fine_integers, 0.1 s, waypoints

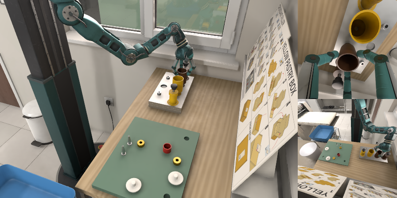R 468 362 136, 0 0 -100, -100 5 0, 56, tips 0 -35 152, 32 18 152, -33 19 152. Base. Camera 793 -720 810, -35 71 -61, 90 44 -1
46786,36208,13592,21606,-22804,-26,5601,0,-3479,15163,3162,1826,15224,-3257,1881,15214,0,0,0

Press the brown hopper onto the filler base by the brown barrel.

46749,36217,13565,21691,-22737,-107,6307,0,-4141,15177,3624,2104,15243,-3719,2159,15233,11,-1,-3
